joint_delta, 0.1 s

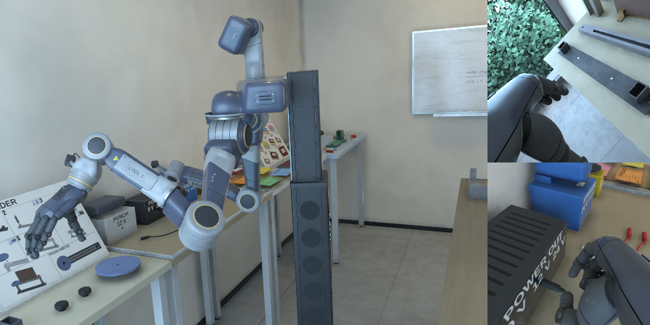R joints 8 10 -6 97 -41 -83 107, 491 -365 72, 53 -12 -84, -21 -98 1, 10, tips 16 30 106, 18 65 108, 7 43 70, -10 41 60, -22 40 55. L joints 79 58 -56 102 29 -98 47, 444 511 242, 7 0 -100, -58 -81 -4, 96, tips 15 12 123, 21 -106 124, 4 -106 125, -13 -107 122, -28 -104 102. Torso joints 590. Base. Camera -167 1441 610, 17 -96 -20, -98 -16 -7

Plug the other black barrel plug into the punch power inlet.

R497435489585536543415501t500500500i500499500m500500504r500500503l500500503 L499500500498500501500500 B500500500
